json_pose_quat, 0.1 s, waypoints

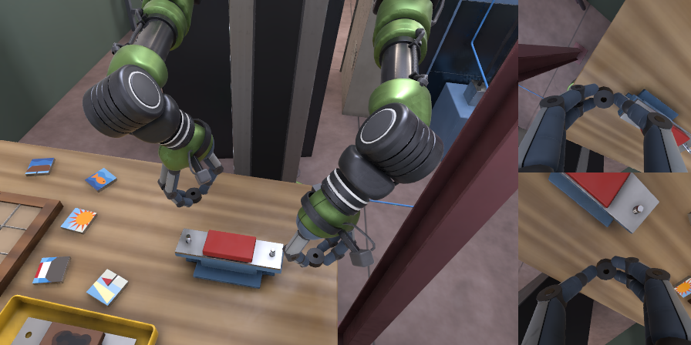R 391 -196 82, 0 0 -100, 48 -87 0, 20, tips 0 -18 144, 12 18 146, -12 20 147. L 529 7 78, 0 0 -100, 30 -96 0, 20, tips 0 20 145, 12 -17 146, -12 -18 146. Base. Camera 788 -119 558, -68 7 -73, 7 100 4
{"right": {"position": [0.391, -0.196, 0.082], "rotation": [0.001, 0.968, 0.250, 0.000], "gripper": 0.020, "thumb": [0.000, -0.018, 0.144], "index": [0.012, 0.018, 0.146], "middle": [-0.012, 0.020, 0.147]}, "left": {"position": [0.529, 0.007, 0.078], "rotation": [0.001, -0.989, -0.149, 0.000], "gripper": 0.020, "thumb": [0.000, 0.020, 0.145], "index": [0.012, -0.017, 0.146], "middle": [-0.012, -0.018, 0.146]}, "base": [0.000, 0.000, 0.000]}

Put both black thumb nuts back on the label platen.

{"right": {"position": [0.472, -0.200, 0.110], "rotation": [0.000, 0.963, 0.269, 0.000], "gripper": 0.006, "thumb": [0.000, -0.008, 0.141], "index": [0.012, 0.008, 0.143], "middle": [-0.012, 0.009, 0.143]}, "left": {"position": [0.517, -0.050, 0.111], "rotation": [0.003, -0.925, -0.379, 0.001], "gripper": 0.005, "thumb": [0.000, 0.008, 0.141], "index": [0.012, -0.008, 0.144], "middle": [-0.012, -0.008, 0.142]}}
